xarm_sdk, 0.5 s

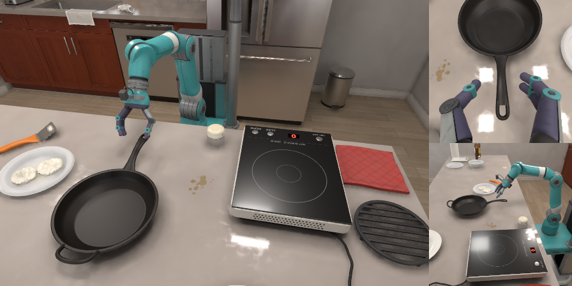R 495 -56 126, 59 1 -81, 0 -100 0, 61, tips 0 -39 122, 10 37 123, -10 37 123. Camera 1075 299 605, -76 -15 -63, -19 98 -1
arm.set_servo_cartesian([495.1, -55.8, 125.7, -179.8, -36.0, 0.1])
arm.set_gripper_position(492)
arm.move_thumb(0.0, -38.8, 121.9)
arm.move_index(9.7, 36.9, 123.1)
arm.move_middle(-9.7, 36.9, 123.1)

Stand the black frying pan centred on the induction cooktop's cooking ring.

arm.set_servo_cartesian([509.0, -56.6, 84.4, -179.9, -37.5, 0.2])
arm.set_gripper_position(277)
arm.move_thumb(0.0, -21.4, 120.0)
arm.move_index(9.7, 21.7, 121.7)
arm.move_middle(-9.7, 21.7, 121.7)
